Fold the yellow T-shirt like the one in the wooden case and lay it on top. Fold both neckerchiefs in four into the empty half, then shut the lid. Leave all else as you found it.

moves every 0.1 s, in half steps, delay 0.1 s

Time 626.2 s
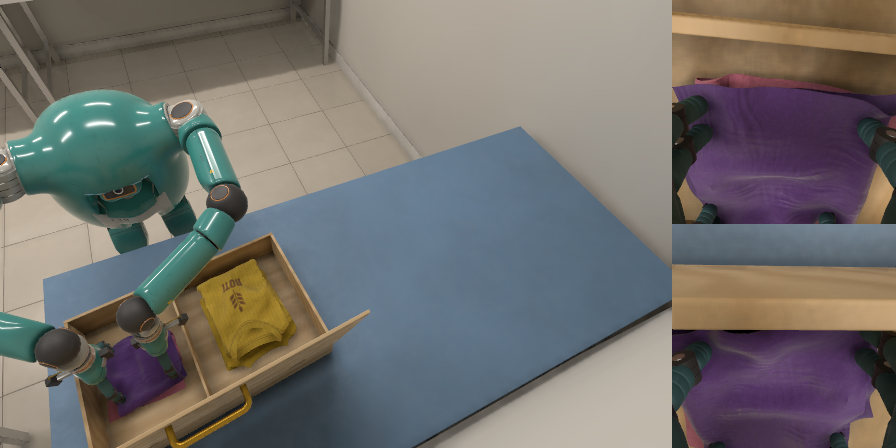C555 R381751313502600503446498584107t500437645i512562647m488562647e310673330 L407753327494600499554502416108t500563645i512438646m488438647e448683392

R500460500 L500460500
R500452500 L500450500
R500444500t500502500 L499444502t500497500i500502501m500502500e498464503
R500438500t500506501i500497501m500497501 L499440502t500495500i500505501m500503500
R499436502t500504500i500497500m500497500 L499436504t500497500
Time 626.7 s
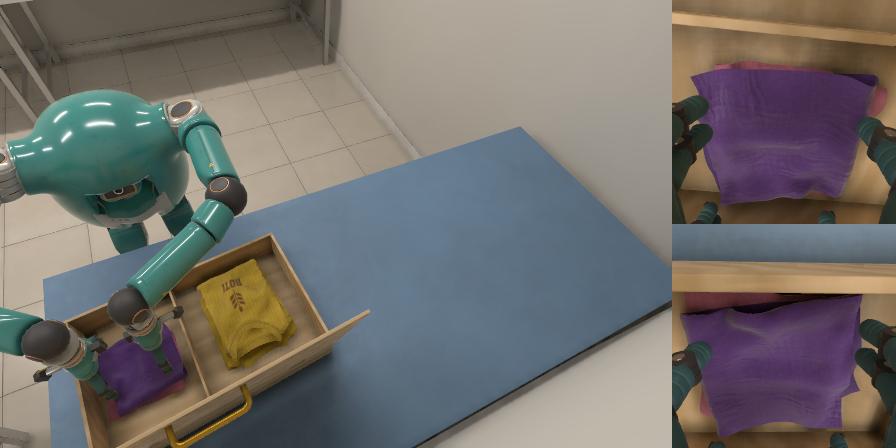C555 R381738313502600503446498584106t500438645i512562647m488562647e308667331 L407740327495600499554502416106t500562646i512439646m488439647e448675392

R499436504t500504500i500495500m500496500 L499436504t500497500i500505500m500504500
R498436506m500497500 L497436505t500498500i500504500m500504500
R498440506i500496500m500496500e497468510 L495438507t500497500i500504500m500505500
R499442504t500505500i500495500m500496500 L495442507t500494500i500505500m500505500
R499450504t500502500m500496500 L498450506t500497500m500505500
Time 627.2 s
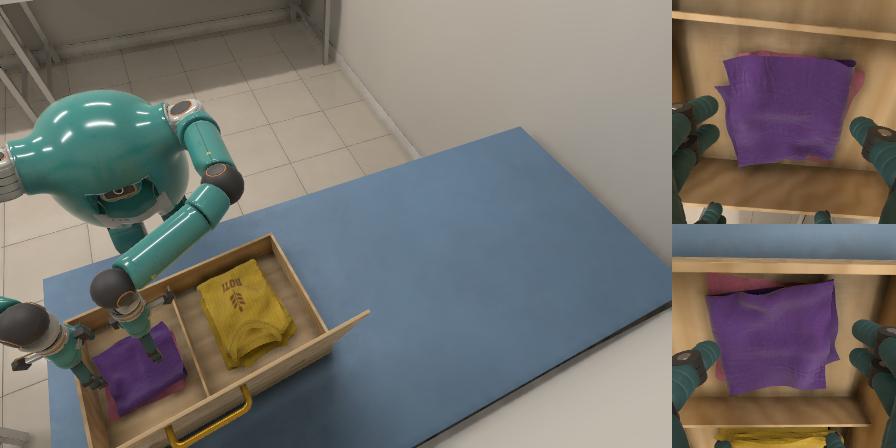C555 R380721314502600503445499584095t500443646i512556647m488556647e307659333 L407723328495600499554502416095t500557646i512446647m488445647e447667394

R498458503t500503500i500495500m500496500 L499458504t500494500i500505500m500505500
R498466503i500495500m500496500 L499466502t500498500i500504500m500505500e492476504
R499476502t500502500m500496500 L499476502t500498500m500504500
R500488500t500503500i500497500m500496500 L500488500t500498500
Rt500503500 L500494500t500497500
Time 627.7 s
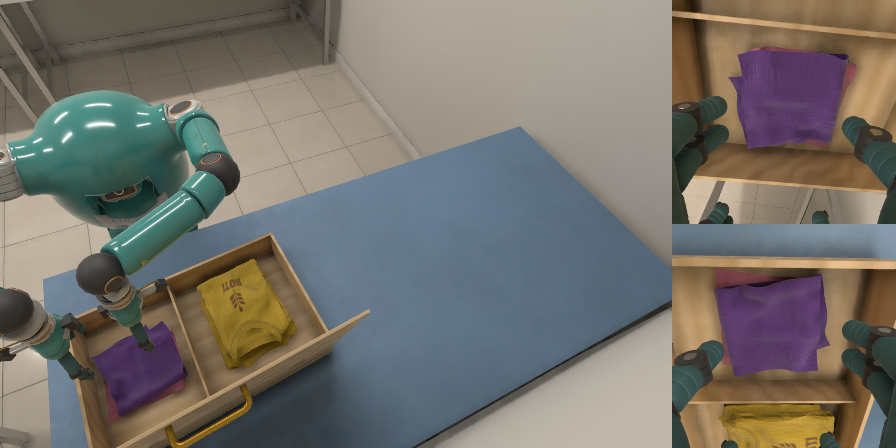C555 R380712315502600503445498584086t500447646i512549647m488550647e307657334 L406714329495600499554502416083t500552646i512452647m488451647e446662395

Rt500504500 Lt500496500i500504500m500504500
Rt500505500i500495500m500496500 Lt500490500i500509500m500509500
Rt500502500i500499500m500499500 Lt500499500i500501500m500502500
Rt500505500i500495500m500495500 Li500497500m500497500 B500502500
Rt500499500i500502500m500501500 B501505499
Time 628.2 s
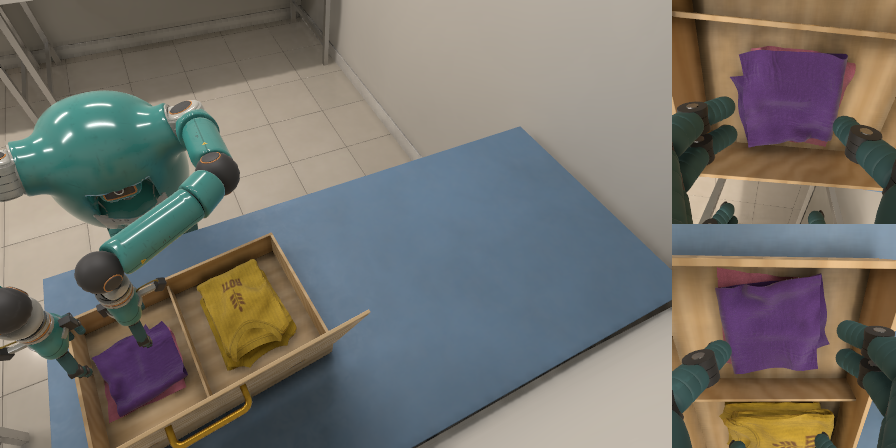C555 R380712315502600503445498584077t500452646i512546647m488547647e307657335 L406713329495600499554502416072t500546646i512456647m488457647e446662395

B501508498
R502500501 B502512497
B502516496
B502519495
B503521494
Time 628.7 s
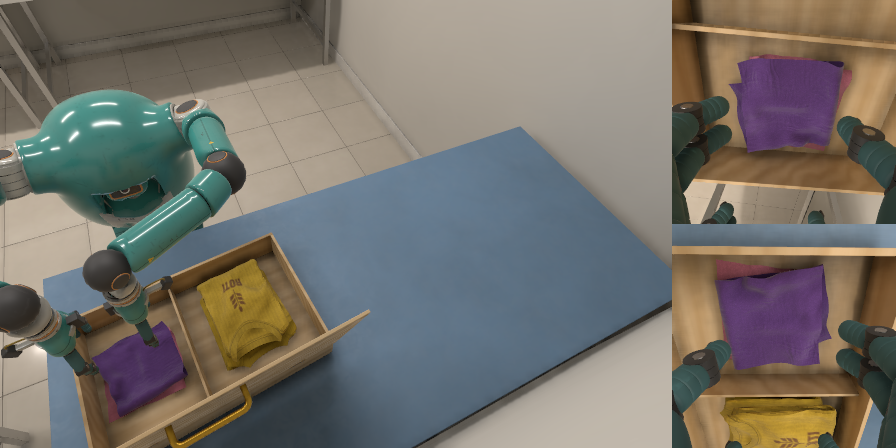C555 R384712317502600503446498584079t500451646i512547647m488547647e313657338 L411713331495600499553502415078t500548646i512453647m488453647e452663396

B504524493
B504527493
B504530492
B504532492
B504533491
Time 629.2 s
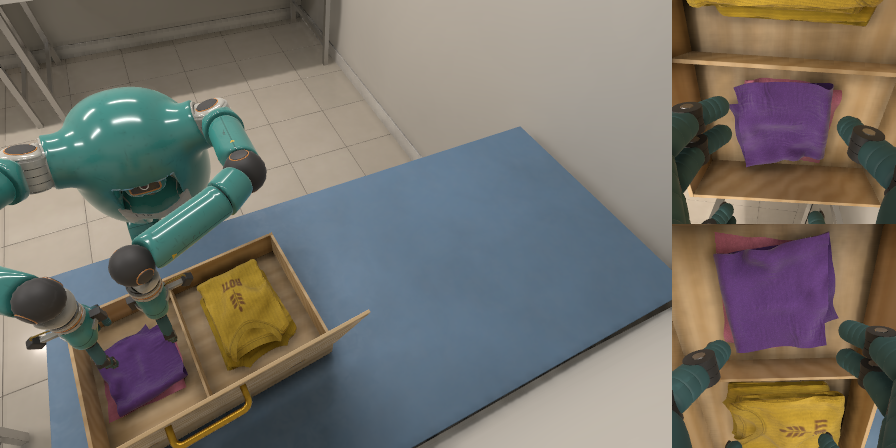C555 R394712321502600503449498586079t500451646i512547647m488547647e324657344 L421713334495600499551502414078t500548646i512453647m488453647e465662398

B505535491
B505536490
B505538490
B506538490
B506539490
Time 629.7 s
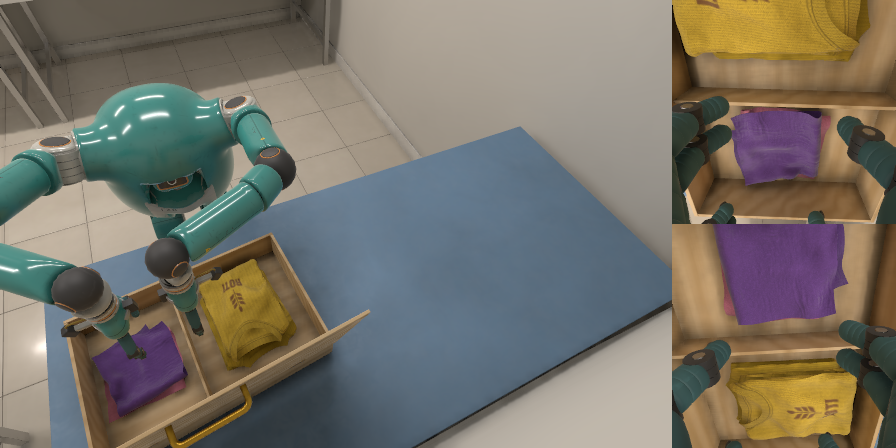C555 R408712326502600503452498588079t500451646i512547647m488547647e339657351 L436713338495600499548502412078t500548646i512453647m488453647e482662401

B506539490
B505538490
B505538489
B505537490
B505536490
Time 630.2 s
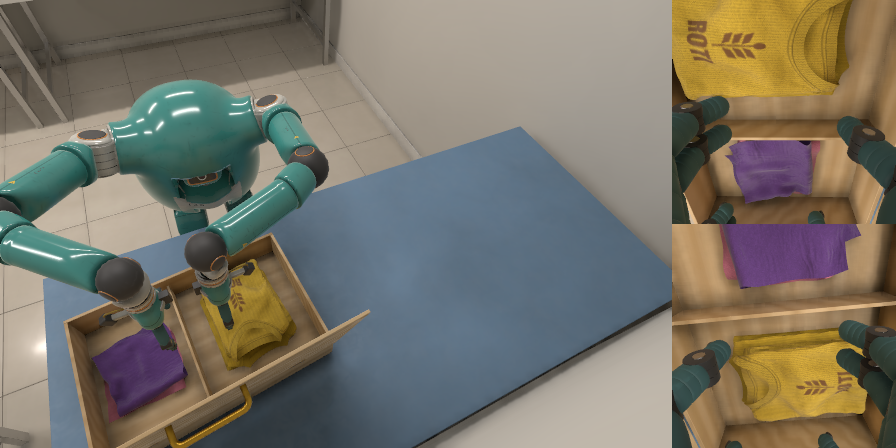C555 R423712330503600503455498589079t500451646i512547647m488547647e354657359 L451713342495600499544502410078t500548646i512453647m488453647e499662403

B505535491
B505533491
B504531492
B504528493
B504526493
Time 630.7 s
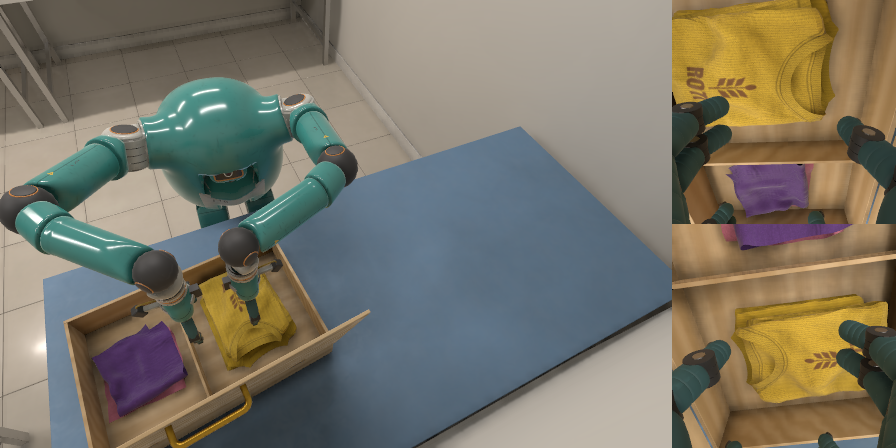C555 R436712334503600503458498591079t500451646i512547647m488547647e368657364 L465713344495600500541502409078t500548646i512453647m488453647e514663404

B503523494
B503521494
B502517495
B502514496
B501511498
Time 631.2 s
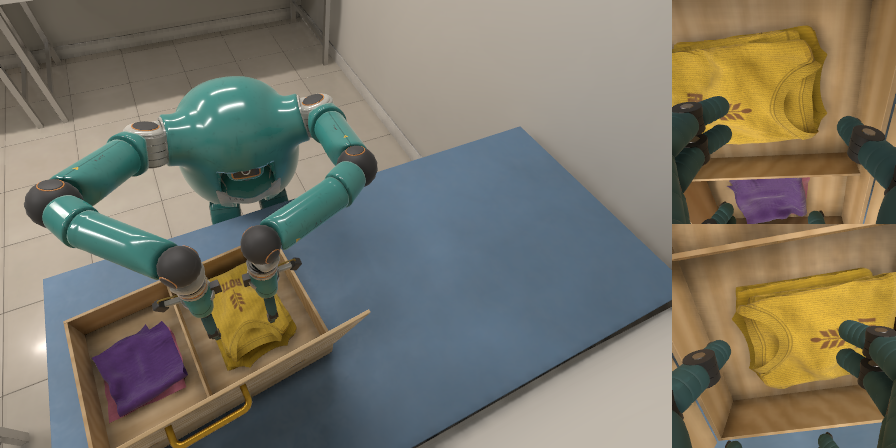C555 R445712336503600503460498592079t500451646i512547647m488547647e376657368 L473713346494600500539502408078t500548646i512453647m488453647e523663404

B501508498
hold
hold
hold
hold
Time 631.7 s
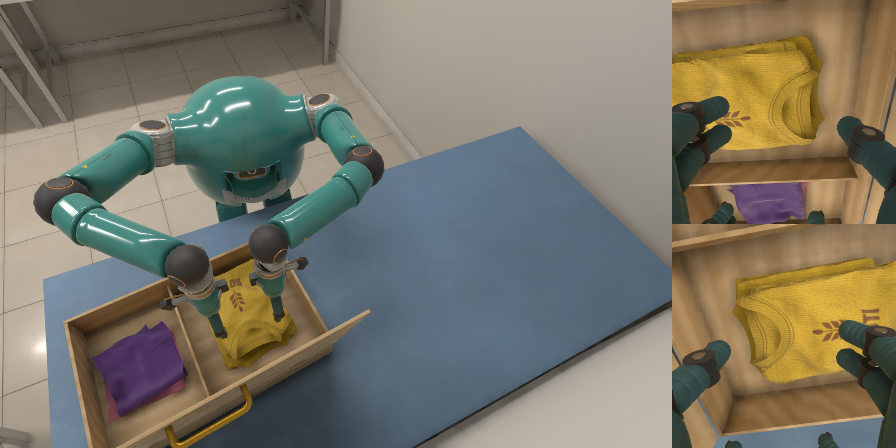C555 R446712336503600503461498592079t500451646i512547647m488547647e378657368 L475713346495600500539502408078t500548646i512453647m488453647e525663404

hold
hold
hold
hold
R498498503 L504496501499500502500
R494494505t500501500i500499500 L512494501498498506500i500501500
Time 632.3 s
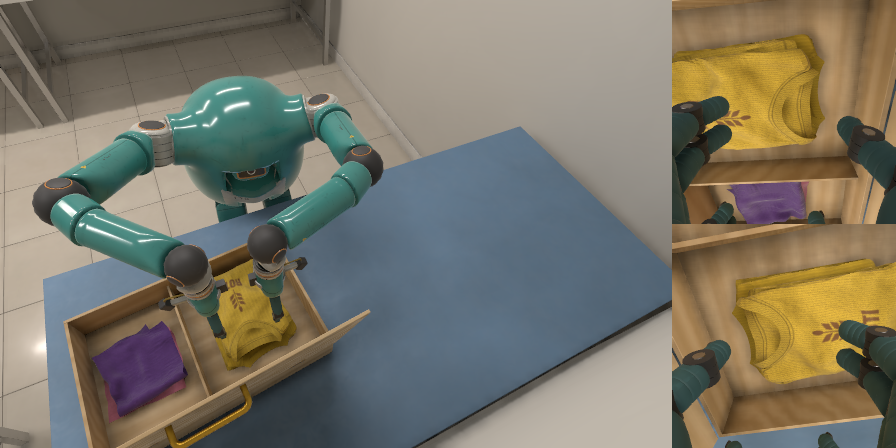C555 R446712337503600503461498592079t500451646i512547647m488547647e378657368 L475713346494600500539502408078t500548646i512453647m488453647e526662404

R493490507m500499500 L516492502496498509500
R491490509m500500499 L519490501496498512500t500499500m500501500
R489488512500498500500t500504500i500497500m500497500 L522486503496498512500
R486486512t500502500i500499500m500498500 L525486503495498514500t500500499m500501500
R485484514t500504500i500496500m500496500 L528484503494496515500t500496500i500503500m500503500
